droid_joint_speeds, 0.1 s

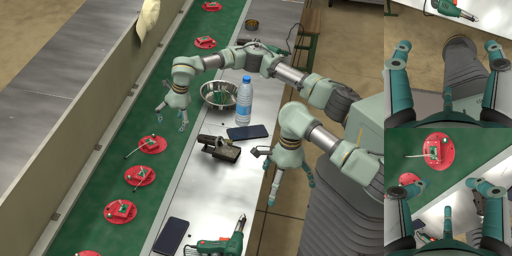R joints 109 76 -105 77 -126 106 -8, 462 -615 147, 11 -10 -99, -90 41 -14, 78, tips 0 -47 146, 41 23 146, -41 23 146. L joints 120 8 -91 89 -98 114 -46, 427 -37 309, 0 0 -100, 0 -100 0, 142, tips 0 82 147, 71 -41 147, -71 -41 147. Torso joints 258. Camera 1230 785 1402, -40 -67 -63, -86 50 2

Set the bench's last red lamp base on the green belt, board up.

done
